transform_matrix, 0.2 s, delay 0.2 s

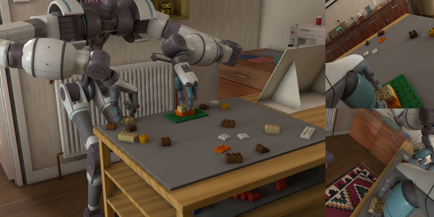R 532 -163 39, 1 0 -100, -6 100 0, 22, tips 21 28 153, 22 88 155, 9 54 92. L 633 61 59, 1 -1 -100, -100 6 -1, 13, tips 21 -35 153, 23 -81 155, 9 -56 79. Base. Camera 1788 -887 546, -77 55 -32, 59 81 -2
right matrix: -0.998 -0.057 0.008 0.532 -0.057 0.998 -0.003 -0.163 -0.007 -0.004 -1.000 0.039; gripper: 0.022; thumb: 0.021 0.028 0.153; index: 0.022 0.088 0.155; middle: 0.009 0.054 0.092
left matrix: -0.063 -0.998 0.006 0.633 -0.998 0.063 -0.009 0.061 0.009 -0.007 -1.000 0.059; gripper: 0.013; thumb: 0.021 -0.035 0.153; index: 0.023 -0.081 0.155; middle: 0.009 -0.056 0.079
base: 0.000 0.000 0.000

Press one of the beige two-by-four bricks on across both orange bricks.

right matrix: -0.998 -0.056 0.008 0.534 -0.056 0.998 -0.003 -0.163 -0.007 -0.004 -1.000 0.034; gripper: 0.023; thumb: 0.022 0.028 0.153; middle: 0.009 0.054 0.093
left matrix: -0.064 -0.998 0.000 0.633 -0.998 0.064 -0.007 0.061 0.007 -0.001 -1.000 0.056; gripper: 0.000; thumb: 0.024 -0.060 0.145; index: 0.027 -0.057 0.147; middle: 0.009 -0.056 0.078
